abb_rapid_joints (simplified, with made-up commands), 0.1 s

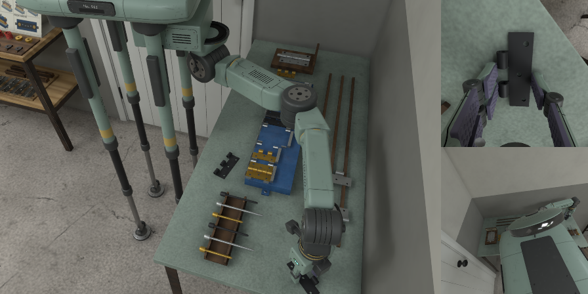R joints 32 95 92 57 87 93 143, 567 -570 20, 5 4 -100, -79 -62 -6, 41. Torso joints 607. Base. Camera 412 -936 869, -10 66 -75, 99 15 0
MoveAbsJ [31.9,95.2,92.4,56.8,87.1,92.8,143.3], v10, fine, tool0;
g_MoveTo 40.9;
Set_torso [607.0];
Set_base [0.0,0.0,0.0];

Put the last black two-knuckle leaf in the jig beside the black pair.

MoveAbsJ [31.9,95.5,92.3,56.8,87.0,93.2,143.3], v20, fine, tool0;
g_MoveTo 33.4;
